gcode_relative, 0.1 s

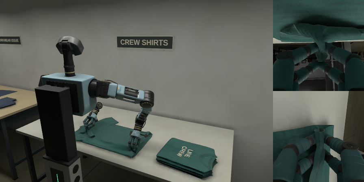R 227 -346 37, -64 1 -77, -77 7 64, 0, tips 18 -3 131, 19 9 132, -19 10 133, -19 -3 130. L 319 128 75, -82 0 -57, -3 -100 4, 1, tips 19 10 129, 19 -6 128, -19 -5 128, -19 5 127. Base. Camera -895 -878 865, 87 39 -30, 40 -92 -2

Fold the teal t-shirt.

T1 M100 (thumb) -0.3 -8.9 7.1
T1 M100 (index) 0.0 9.8 10.4
T1 M100 (middle) 0.0 9.5 10.5
T1 M100 (ring) 0.0 -9.6 10.2
T2 G91 G1 X0.0 Y0.0 Z0.0 A0.0 B0.0 C0.0 S0.0
T2 M100 (thumb) -0.5 5.8 4.8
T2 M100 (index) 0.0 -7.5 7.8
T2 M100 (middle) 0.0 -7.5 7.8
T2 M100 (ring) 0.0 7.5 7.9
